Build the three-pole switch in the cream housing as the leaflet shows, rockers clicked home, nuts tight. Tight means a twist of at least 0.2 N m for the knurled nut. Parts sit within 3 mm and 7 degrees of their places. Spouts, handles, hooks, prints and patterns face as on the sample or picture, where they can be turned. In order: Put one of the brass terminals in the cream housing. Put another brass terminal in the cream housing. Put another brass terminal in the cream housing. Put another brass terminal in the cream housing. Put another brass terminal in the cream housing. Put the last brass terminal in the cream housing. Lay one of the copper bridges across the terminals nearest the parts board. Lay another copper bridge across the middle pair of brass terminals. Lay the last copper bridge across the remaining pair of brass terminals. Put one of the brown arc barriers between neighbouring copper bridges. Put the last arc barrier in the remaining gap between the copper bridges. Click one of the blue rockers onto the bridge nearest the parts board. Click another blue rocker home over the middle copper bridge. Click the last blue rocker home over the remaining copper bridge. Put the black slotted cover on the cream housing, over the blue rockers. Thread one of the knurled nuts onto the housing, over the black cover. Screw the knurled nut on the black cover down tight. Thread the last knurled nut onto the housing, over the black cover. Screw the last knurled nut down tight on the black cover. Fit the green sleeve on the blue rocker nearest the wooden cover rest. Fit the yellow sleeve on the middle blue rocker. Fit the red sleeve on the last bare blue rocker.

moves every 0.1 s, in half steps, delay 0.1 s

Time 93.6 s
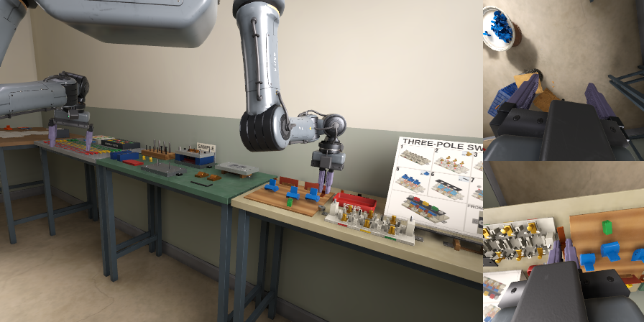C512 R575563446499600500414500550011e515510391 L353541469479597510590515540094e362504376

R576506469498508500500
R553516477498506498500
R528528487500504498500
R508538497
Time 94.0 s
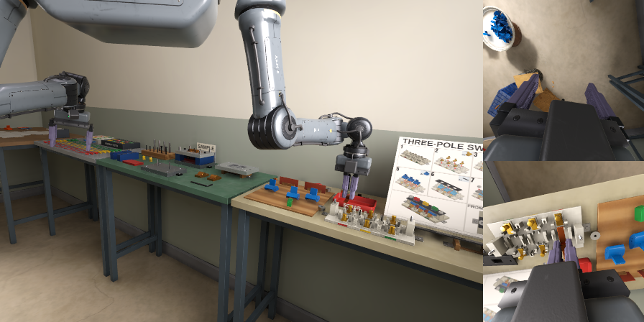C512 R590565440499600499417500555011e520510399 L353541469479597510590515540094e362504376

R500532500
R498518500
R500510500
R500506500
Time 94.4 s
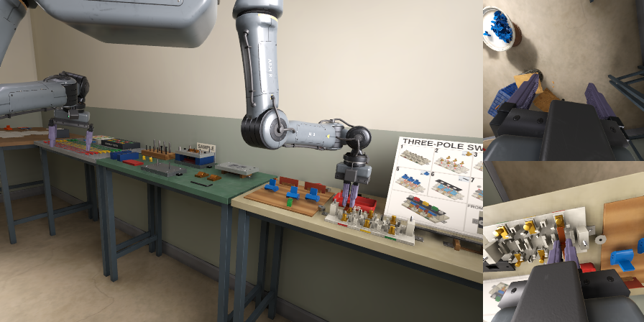C512 R590571440499600499417500555011e516510407 L353541470479597510590515540094e361504376

hold
R500502500
hold
hold
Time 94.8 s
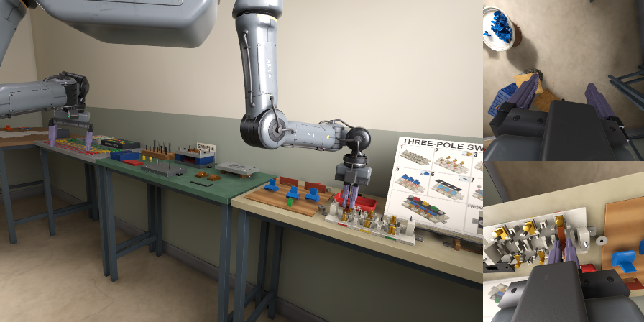C512 R590572440499600499417500555011e515510408 L353541469479597510590515540094e361504376

hold
R502506500
R502512500
R502516500
R504516497
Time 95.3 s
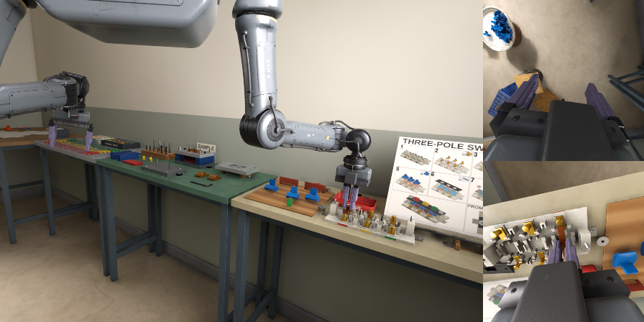C512 R591574440499600500417500555011e515510410 L353541470479597510590515540094e361504376

R502514500
R500512500
R494506503
R490504504
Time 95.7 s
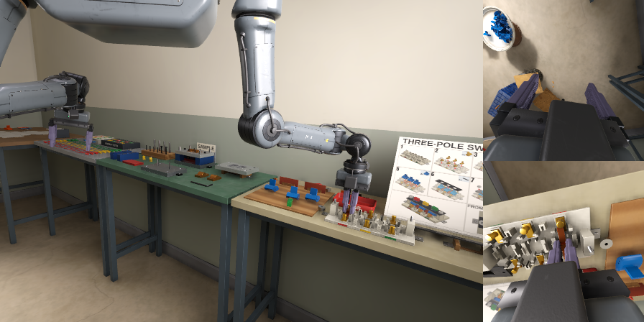C512 R591577440499600500417500555011e514510413 L353541470479597510590515540094e361504376

R494506501
R502506498
hold
hold
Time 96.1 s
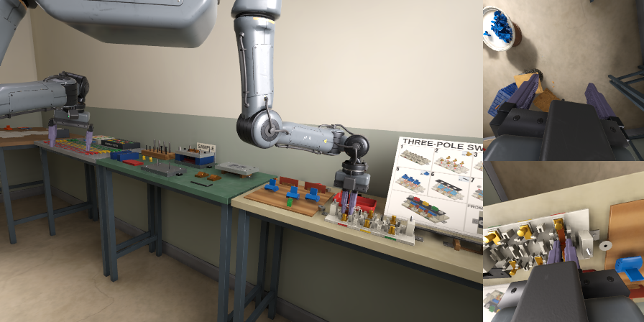C512 R590578440499600499417500555011e513510414 L352541469479597510590515540094e361504376

hold
R500500500
R500502500500500500510
hold
hold
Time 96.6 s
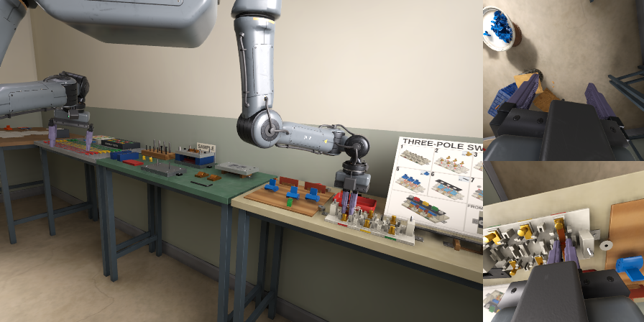C512 R591578440499600499417500555011e513510414 L353541470479597510590515540094e361504376

hold
hold
hold
hold
R500494500
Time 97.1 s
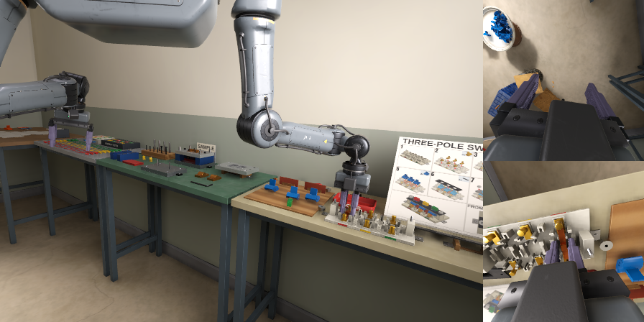C512 R590578440499600499417500555021e513510414 L353541470479597510590515540094e361504376

R500482500500500500505
R502462500
R502446502
R497448509
